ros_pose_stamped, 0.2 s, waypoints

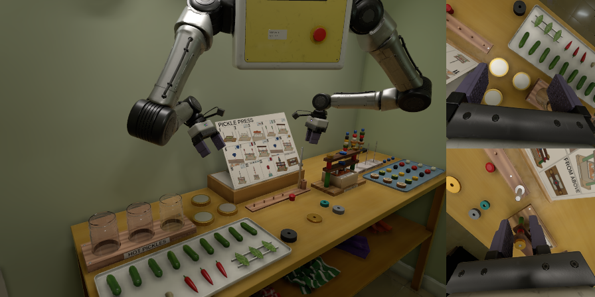R 306 -231 245, -2 18 -98, 99 11 0, 28. L 93 214 279, -35 -50 -79, -83 55 2, 94. Base. Camera -874 232 594, 95 -5 -31, -5 -100 0
right_pose: {position: {x: 0.3064, y: -0.2310, z: 0.2452}, orientation: {x: -0.663, y: -0.743, z: -0.062, w: 0.068}}
right_gripper: {position: 0.0277}
left_pose: {position: {x: 0.0926, y: 0.2139, z: 0.2794}, orientation: {x: 0.451, y: -0.831, z: 0.146, w: 0.291}}
left_gripper: {position: 0.0940}
base: {forward: 0.0000, left: 0.0000, turn_left: 0.000}

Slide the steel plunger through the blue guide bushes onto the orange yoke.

right_pose: {position: {x: 0.3075, y: -0.2117, z: 0.2490}, orientation: {x: -0.618, y: -0.777, z: -0.078, w: 0.093}}
left_pose: {position: {x: 0.0926, y: 0.2139, z: 0.2795}, orientation: {x: 0.451, y: -0.831, z: 0.146, w: 0.291}}
base: {forward: -0.0001, left: 0.0001, turn_left: 0.000}
